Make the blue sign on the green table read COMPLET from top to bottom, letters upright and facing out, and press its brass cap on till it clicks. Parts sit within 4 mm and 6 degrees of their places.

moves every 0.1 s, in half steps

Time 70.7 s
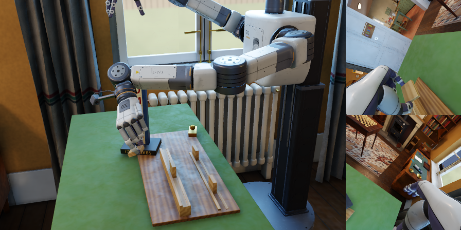C523 R454532576500600500402500479096t515488623i521606624m504606625r487607622l472604602e506520652 L469607461542588477516518597024t515481624i515428625m506456565r490459558l478459552e537568488

L446404541486544463500m500499498r500499499l500499499
L446406543486544463500
L448406543486544463500
L450406545486544463500r499499499l500500499
L454410547487544465500
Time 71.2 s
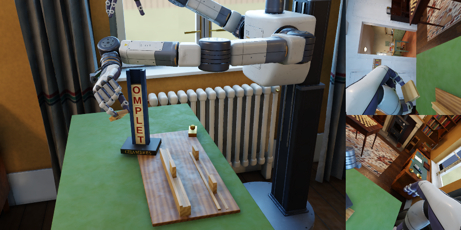C523 R454532576500600500402500479096t515488623i521606624m504606625r487607622l472604602e506520652 L457584471553569451555516582024t515481624i515428625m506455563r490458556l478458551e528556503

L459414550485544465500
L467420555481544468500e494456525
L474426563479546468500
L484436568477546470500
L495446575475546472500
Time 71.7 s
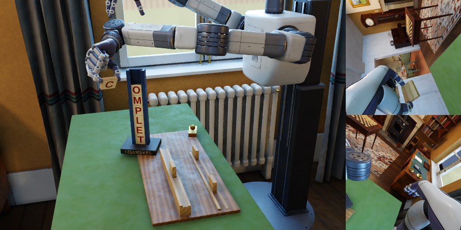C523 R454532576500600500402500479096t515488623i521606624m504606625r487607622l472604602e506520652 L450564485544544422584509553024t515481624i515428625m506455563r490458556l478458551e527546508

L510458579472546477500
L521468588470546481500
L533482595466546485500e520470474
L544492600467544489500e518470480
L552502604465544491500
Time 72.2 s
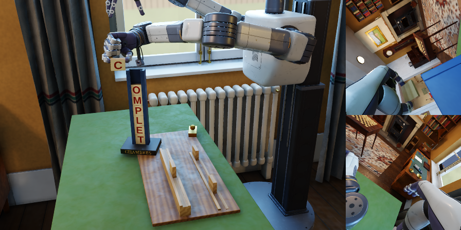C523 R454532576500600500402500479096t515488623i521606624m504606625r487607622l472604602e506520652 L454558504517518403598505518024t515481624i515428625m506455563r490458556l478458551e531539502

L554506603465544493500
L551512596469540493500
L544516582473534495500
L530524557482524496500
L517528535488514497500e495500511
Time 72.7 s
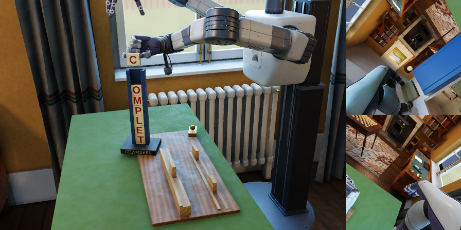C523 R455532576500600500402500479096t515488623i521606624m504606625r487607622l472604602e506520652 L464560525485493401599501485024t515481624i515428625m506455563r490458556l478459551e532536501

L507522513496506498500
hold
hold
hold
L500506502502500502500
L500512504
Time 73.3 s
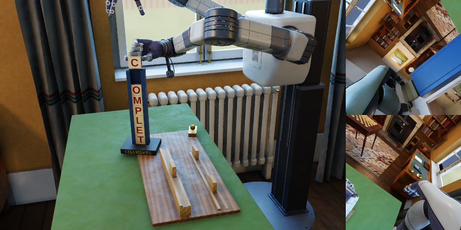C523 R454532576500600500402500479096t515488623i521606624m504606625r487607622l472604602e506520651 L465563527483492402598500482024t515481624i515428625m506455563r490458556l478459551e532536502

L500516504
L500520502
L500524500
L500526500
L500518500
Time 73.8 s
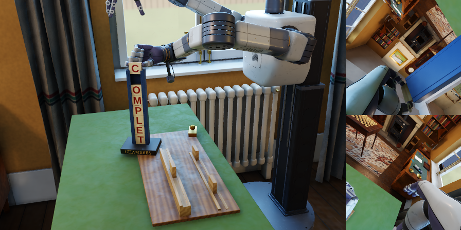C523 R454532576500600500402500479096t515488623i521606624m504606625r487607622l472604602e506520651 L465568528482492402598501482024t515481624i515428625m506455563r490458556l478458551e531539503

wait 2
L500500500
hold
Lt501489498i501511498
Lt500499500i500501500
L500502500t500502500i500498500
Lt500504500i500496500
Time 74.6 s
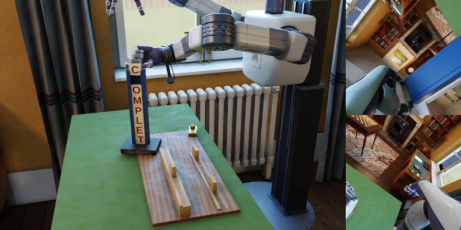C523 R454532576500600500402500479096t515488623i521606624m504606625r487607622l472604602e506520651 L465569528483492402598501482027t515482624i515426625m506455563r490458556l478459551e530540503

L500494500t500509500i500491500m500501503r500501502l500501501
L500480500i500491500m500500506r501503503l501503503
L500468500t500504500i500495500m500500506r500501506l501502505
L500464500m500500506r500500504
L500470500m500501505r500501503
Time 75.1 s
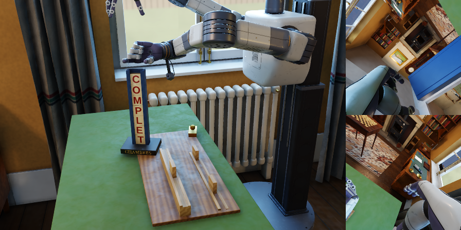C523 R454532576500600500402500479096t515488623i521606624m504606625r487607622l472604602e506520652 L465564528483492402598501482039t515490624i515417625m506456570r490460561l478461555e531538502

Lm500501504r500500502l500500502e504486500
Lr500500502
Lr500500502l501500502
Lr500500502l501500502
hold
Lt500502501i501496501m500500505
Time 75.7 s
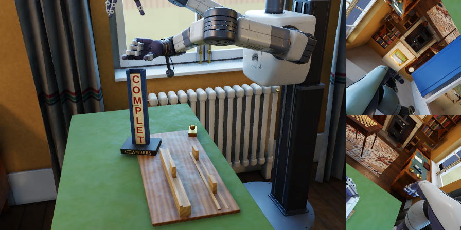C523 R454532576500600500402500479096t515488623i521606624m504606625r487607622l472604602e506520652 L465562528482492402598501482038t515490624i515417625m506457574r490460565l479461559e532536502

Lt500509501i503489501m499498521
Lt500516500i505486500m498477542r500500501
Lt500518498i506483498m500445543
Lt500513498i506489498m501447527l500500501
Li504494498m502462507
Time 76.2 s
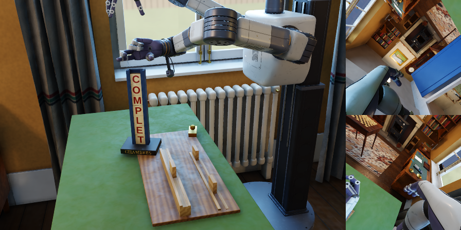C523 R454532576500600500402500479096t515488623i521606624m504606625r487607622l472604602e506520652 L465562528482492402598501482092t515510624i522395625m505410626r490460566l479461559e532536502

Lm501483500
hold
Li500496499
hold
hold
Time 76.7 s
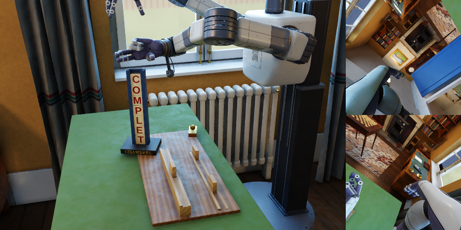C523 R454532576500600500402500479096t515488623i521606624m504606625r487607622l472604602e506520652 L465562528482492402598501482096t515512623i524396625m506393626r490460566l479461560e532536502

hold
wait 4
L511500505504504496500t500494502i500504501m500504500
L523500512509510489500t500483502i500512501m500512500
L542504520516516480500t500485501
L554510523521522472500t500490500i500507499m500511500
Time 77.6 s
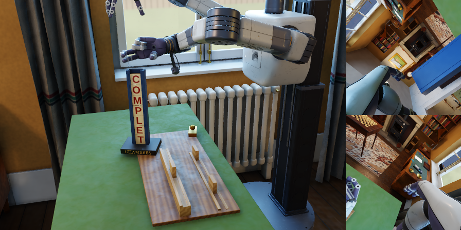C523 R454532576500600500402500479096t515488623i521606624m504606625r487607622l472604602e506520652 L469563530477499403597495477078t515498625i523407626m506404626r490460566l479461560e534535499

L561520528527528465500t500493499i500508499m500511500e532496453
L563532528528530461500t500489500i500510500m500512500e533502451
L561542528530530459500t500489500i500511500m500512500e533512449
L557552525530532459500t500489500i500511500m500512500e535524444
L550556521530530459500t500500499i500503500m500504500
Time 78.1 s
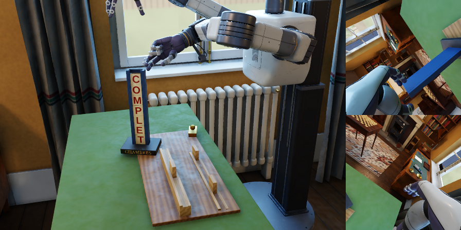C523 R454532577500600500402500479096t515488623i521606624m504606625r487607622l472604602e506520652 L483572537458531415583475450047t515484625i523421626m506422626r490460566l479461560e542537487

L548564520532532459500t500495499i500503499m500503499r500500499l500500499
L546568520532532459500t500498500i500505500m500504500r500499500l501500500
L544574518532532457500t500496500r500499500
L540576516530532457500t500500501i500501500m500501500r500500501
L540578514530532459500t501490499i500504499m500504499r500500498l500500499
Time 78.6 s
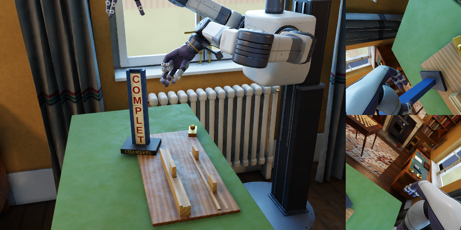C523 R454532576500600500402500479096t515488623i521606624m504606625r487607622l472604602e506520652 L494590543455566439555467423038t515480624i523427626m506427626r490459566l479461560e551547475

L540578514532532459500t500498500i500501500m500501500r500501500l499500500
L538578514532530459500t500495499i500504500m500504499r500500499l500500499e539544468
L536580517532530457500t499503500i500499500m500499500r500500501l500500501e534542473
L536580517530532459500
L536580517530532459500
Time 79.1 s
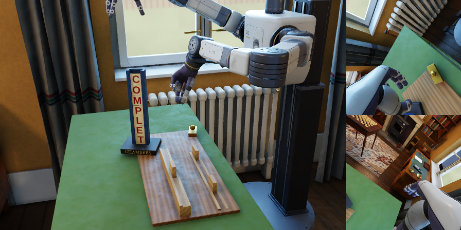C523 R454532576500600500402500479096t515488623i521606624m504606625r487607622l472604602e506520652 L504610548471591471521476405033t515477624i524429625m506429625r490460566l479461560e560559467

L536578515530530459500
L532574515530528461500
L527566513527526467500
L521552510520522474500
L517536508512516483500
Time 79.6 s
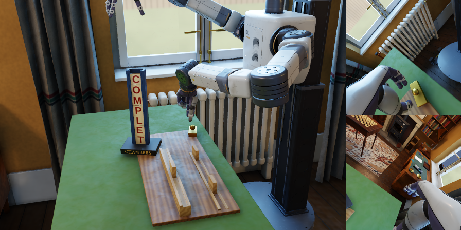C523 R454532576500600500402500479096t515488623i521606624m504606625r487607622l472604602e506520652 L512628552496600497494497400035t515478624i524428625m506428625r490460566l479461560e561571467

L509518505507508491500
L504506502
hold
hold
hold
L498510500t500498500
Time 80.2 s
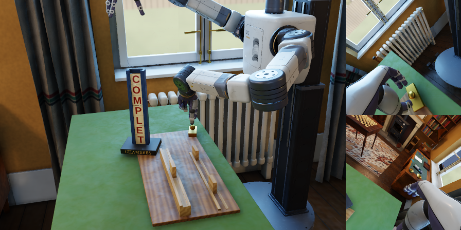C523 R454532576500600500402500479096t515488623i521606624m504606625r487607622l472604602e506520652 L514630553500600500491500400035t515478624i524428625m506428625r490460566l479461560e561573468

L498522500500498498500t501492499i500503500m500504499r500500498l500500498
L500532500t500498500i500501500m500501500r500500499l500500499e494504505
L500534500t501491498i500505499m500505499r500500498l501500498e498508502
L500530500t500499500i500501500m500500501r500500501l501500501
L500526500t501492498i500504499m500503499r500500499l500500499
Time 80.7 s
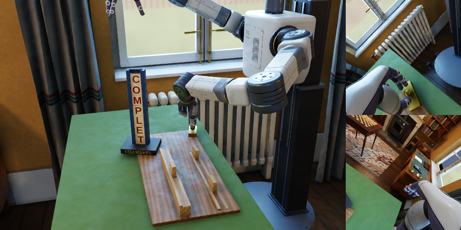C523 R454532576500600500402500479096t515488623i521606624m504606625r487607622l472604602e506520652 L513637553501600500492500400023t516470623i524432625m506432624r490460565l479461558e560575468

L500516500t500502501i500499501m500500501r500500501l500500501
Lt499506502m500499501
Lt499507502
hold
L500500500t500503500
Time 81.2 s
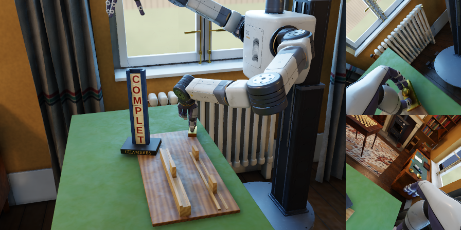C523 R454532576500600500402500479096t515488623i521606624m504606625r487607622l472604602e506520652 L513638553501600500492500400028t515474624i524431626m506431625r490460566l479461559e560576469

hold
Lt500502500
Lt500495500i500505500m500505500
L500502500
Lt500495500i500506500m500506500
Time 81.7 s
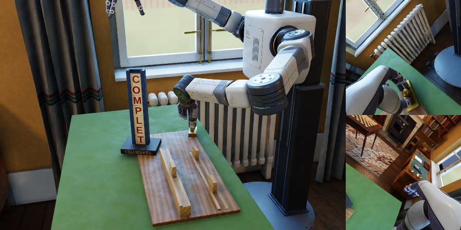C523 R454532576500600500402500479096t515488623i521606624m504606625r487607622l472604602e506520652 L513638553501600500492500400022t515472624i524435626m506436625r490460566l479461559e560576469

Lt500495500i500506500m500505500
Li500506500m500505500
Lt500495500i500502500m500506500
L500504500t500499500m500506500
Lt500498499i500504499m500501499
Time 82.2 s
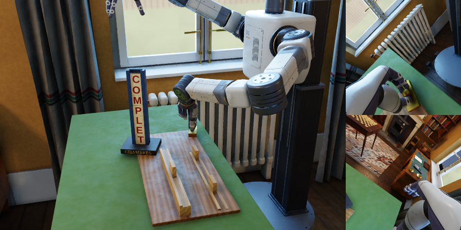C523 R455532577500600500402500479096t515488623i521606624m504606625r487607622l472604602e506520652 L513638553500600500492500400014t515470625i524439626m506442626r490460566l479461559e560576469

L500496498t501489497i499507498m500504498r500500499l500500499
L500480498t502481494i498510497m500507496r500500497l500500497
L492456497500494500500t502477492i498512496m499509495l501500497
L482434496500484500500m499509495r500500497
L467420491500474500500t502478492i498513495r500500497l501499498
